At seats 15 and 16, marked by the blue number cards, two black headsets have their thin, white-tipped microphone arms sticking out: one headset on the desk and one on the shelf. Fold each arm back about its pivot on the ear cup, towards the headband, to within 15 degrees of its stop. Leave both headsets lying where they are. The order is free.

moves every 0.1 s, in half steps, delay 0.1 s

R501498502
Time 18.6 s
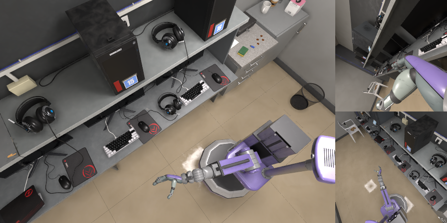C567 R492808255436497423424514563093t515490622i521603619m504605623r487605619l472601598e566821282

hold
R500492500e501492497
R500484500e500484500
R500476500e500476500
R501470502e500472500
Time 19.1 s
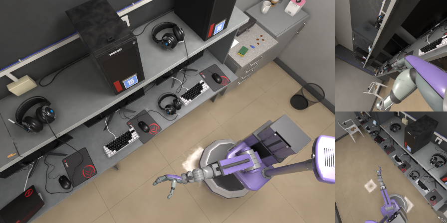C567 R492806255436497423424514563093t515490622i521603619m504605623r487605619l472601598e566820282

R501464502e500466500
R501456502e500458500
R501450502e500452500
R501450502e500452500
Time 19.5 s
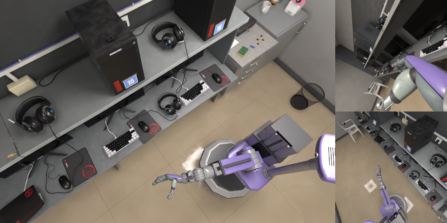C567 R492797255436497423424514563093t515490622i521603619m504605623r487605619l472601598e566810282

R500452500e499454498
R500458500e500458500
R502458499e500460500
R501458502e500460500
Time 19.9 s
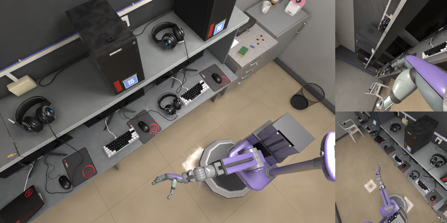C567 R492788255436497423424514563093t515490622i521603619m504605623r487605619l472601598e566801282

R501460502e500460500
R501456502e500456500
R501452502e500454500
R500454500e498456501
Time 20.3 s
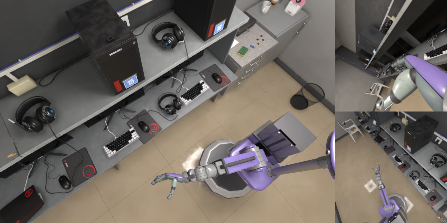C567 R492780255436497423424514563093t515490622i521603619m504605623r487605619l472601598e566794282

R500458500e500458500
R500456500e500456500
R501456502e500458500
R501460502e500462500
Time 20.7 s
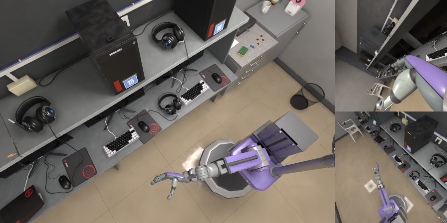C567 R492770255436497423424514563093t515490622i521603619m504605623r487605619l472601598e566783282

R501464502e501464502
R501462502e500462500
R501456502e500456500
R501452502e500452500
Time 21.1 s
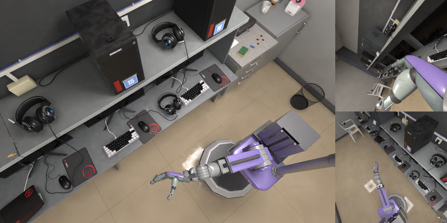C567 R492763255436497423424514563093t515490622i521603619m504605623r487605619l472601598e566777282

R502450499e500452500
R502454499e500454500
R501454502e500454500
R501452502e500452500
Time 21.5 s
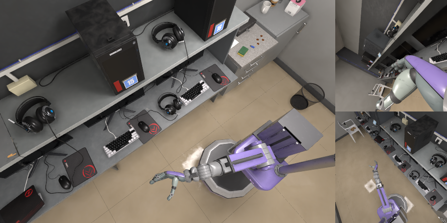C567 R492754255436497423424514563093t515490622i521603619m504605623r487605619l472601598e566767282

R501450502e500452500
R500456500e500456500
R501456502e500458500
R501458502e500460500
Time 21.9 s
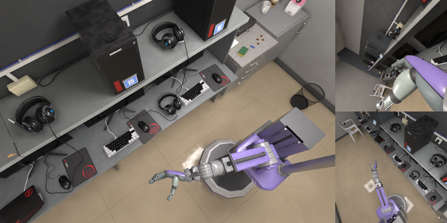C567 R492744255436497423424514563093t515490622i521603619m504605623r487605619l472601598e566758282

R501462502e500462500
R500458500e501458497
R501454502e500456500
R501460502e500460500
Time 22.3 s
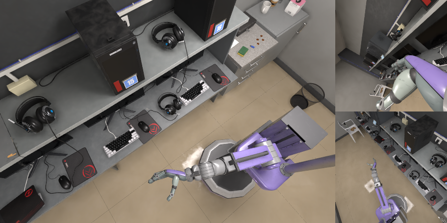C567 R492736255436497423424514563093t515490622i521603619m504605623r487605619l472601598e566750282

R501458502e500460500
R500460500e500460500
R501458502e499458498
R501456502e500458500
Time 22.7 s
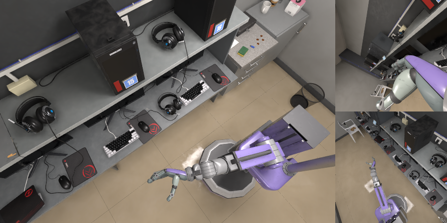C567 R492727255436497423424514563093t515490622i521603619m504605623r487605619l472601598e566741282

R501460502e500460500
R501464502e500464500
R501470502e503468501
R501478502e503476501
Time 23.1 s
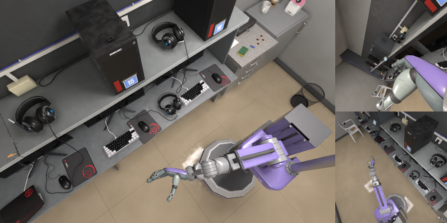C567 R492719255436497423424514563093t515490622i521603619m504605623r487605619l472601598e566733282

R502484499e500486500
hold
hold
hold
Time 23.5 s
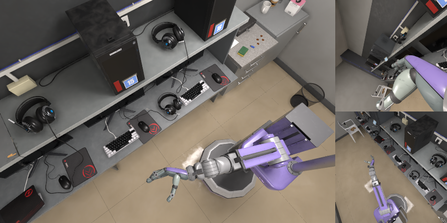C567 R492716255436497423424514563093t515490622i521603619m504605623r487605619l472601598e566730282

Rt519495498i500489503m500490501r499502499l500491504
Rt519491496i500484504m500483502r499492502l497490505
R501498502t518490494i501484503m499483501r498483504l496490505
Rt515493494i500484502m499487501r498483504l498493503
